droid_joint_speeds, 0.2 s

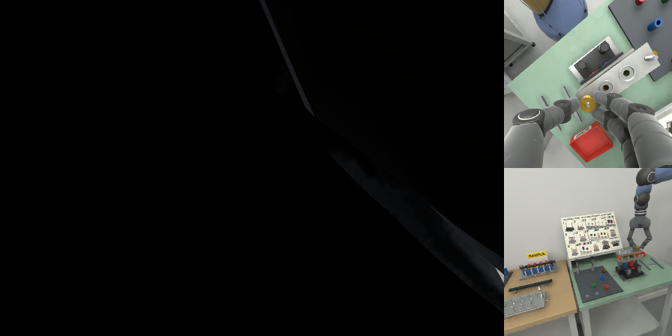R joints 126 60 -125 131 -77 11 128, 564 -359 1023, -1 1 -100, 88 48 0, 19, tips 0 -25 177, 15 17 179, -15 16 179. Torso joints 706. Camera 284 -696 1435, 57 63 -53, 73 -68 -2

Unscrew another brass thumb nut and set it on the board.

[-0.03, 0.00, 0.04, 0.00, -0.02, 0.00, -1.30, 0.98, 0.000, 0.038, -0.009, 0.000, -0.008, -0.006, 0.000, -0.036, -0.004, 0.000]
